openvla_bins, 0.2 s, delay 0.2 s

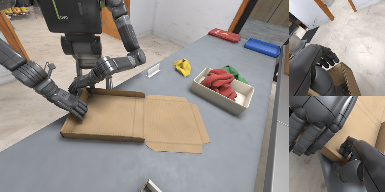R -336 72 606, -30 70 65, 95 18 25, 15, tips 20 58 115, 23 87 105, 4 89 111, -14 83 105, -30 108 100. L -312 -15 687, -26 70 67, 97 17 20, 57, tips 15 -11 124, 21 -82 125, 4 -83 125, -13 -84 122, -27 -86 109. Base. Camera 526, 11 -71 -69

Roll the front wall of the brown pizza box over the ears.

128 128 128 128 128 128 1 128 128 128 128 128 128 128 128 128 128 128 128 128 128 128 128 128 128 128 128 128 151 128 128 128 128 128 128 128 128 128 128 128 128 128 128 128 128 128 128
